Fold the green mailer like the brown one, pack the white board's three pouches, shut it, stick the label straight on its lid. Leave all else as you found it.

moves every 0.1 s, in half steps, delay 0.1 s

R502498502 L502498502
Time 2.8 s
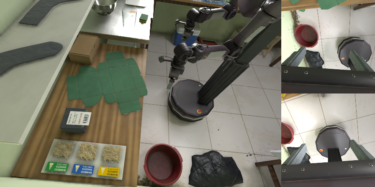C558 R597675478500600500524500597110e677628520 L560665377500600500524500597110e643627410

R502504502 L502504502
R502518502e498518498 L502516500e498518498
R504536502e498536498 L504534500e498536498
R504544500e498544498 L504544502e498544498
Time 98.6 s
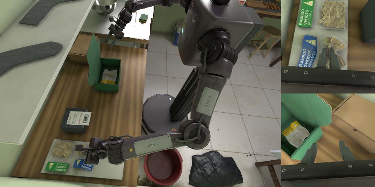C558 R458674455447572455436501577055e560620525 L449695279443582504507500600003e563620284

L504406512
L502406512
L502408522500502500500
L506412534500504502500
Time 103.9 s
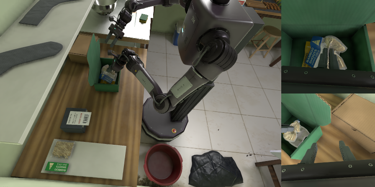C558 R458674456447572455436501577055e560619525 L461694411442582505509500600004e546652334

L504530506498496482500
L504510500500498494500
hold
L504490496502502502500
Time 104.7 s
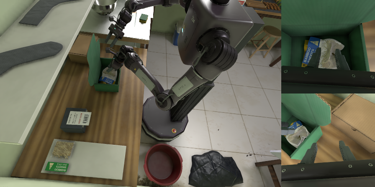C558 R458674456447571454436501577055e560619525 L463683409442581509515500599035e550653333

L508446416500502516500e532494434
L506472400500494512500e536490428
L504484392500490510500
L504486392502488510500
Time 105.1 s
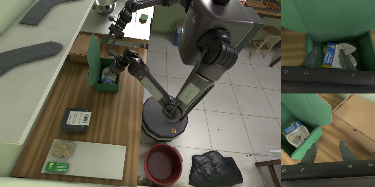C558 R458674456447572455436501577055e560620525 L464675388434574508513501599055e559652318

L506488390502488510500
L504488390500490508500
L498490392500490508500
L492494392500490508500e542480462
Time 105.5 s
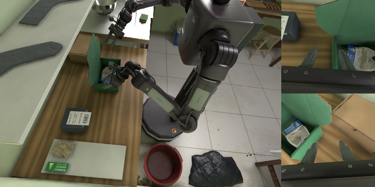C558 R458674456447571455436501577055e560619525 L463673361428569503504500600055e572649306

L484496392500492506500e532482470
L476500394500496504500e520486480
L466504398
L460506402500498502500
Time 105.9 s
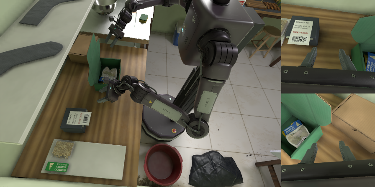C558 R458674456447572455436501577055e560620525 L458673341426567501502500600055e577645301

L454508406
L452510408
L450508408500502500500
L452508408
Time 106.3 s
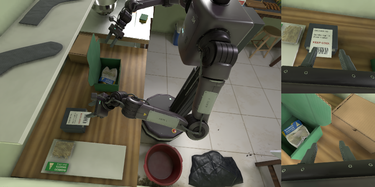C558 R458674456447572455436501577055e560620525 L446675321426567501502500600055e572643299

L452508408
L452508408
L452508408498502500500
L450510408
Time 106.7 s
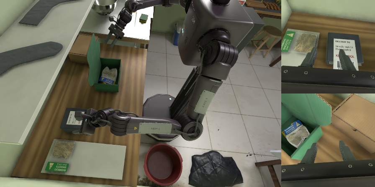C558 R458674456447572455436501577055e560619525 L435678301426567502503500600055e563639297

L452512410
L454518414
L464544432500500502500
L478566456
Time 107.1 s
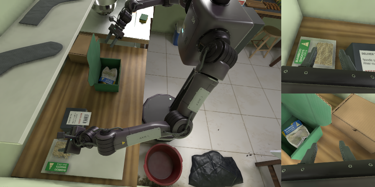C558 R458674456447572455436501577055e560619525 L423686281426567503504500600055e550633299

L492550480
hold
hold
hold
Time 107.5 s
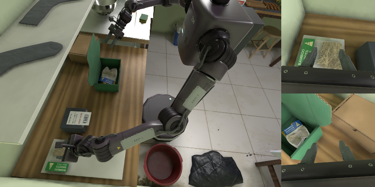C558 R458674456447572455436501577055e560619525 L422690280425567503503500600055e546633301

hold
hold
L502500502
L502500504
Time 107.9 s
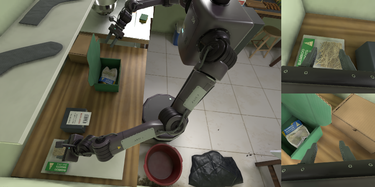C558 R458674456447572455436501577055e560619525 L422690280426567502503500600055e546633301

L502498504
hold
hold
L490528502500504500500
L478558502500506498500
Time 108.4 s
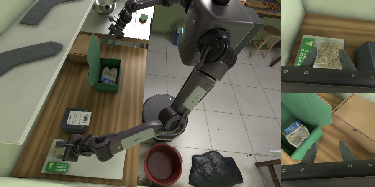C558 R458674456447572455436501577055e560619525 L422691280425567503503500600055e543632302

L482556504500504498500
L494536504500502500500
L506520502
L508506502
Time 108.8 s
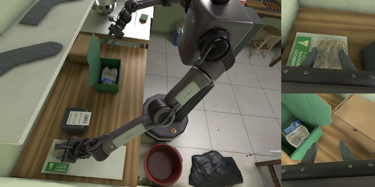C558 R458674456447572455436501577055e560619525 L418702280426567505507500600055e533627308

hold
L506502500500500500497
hold
hold
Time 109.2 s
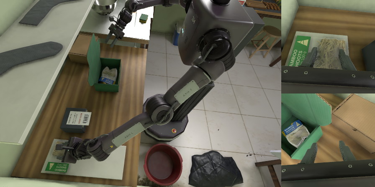C558 R458674456447572455436501577055e560619525 L418702280425566506507500600055e532626308

hold
hold
L506500502500500498497
hold
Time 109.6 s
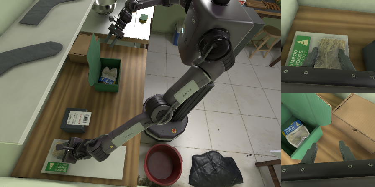C558 R458674456447572455436501577055e560619525 L418702280426567506507500600049e531626309

L506500502498498500497
hold
L508498500500500500497
hold
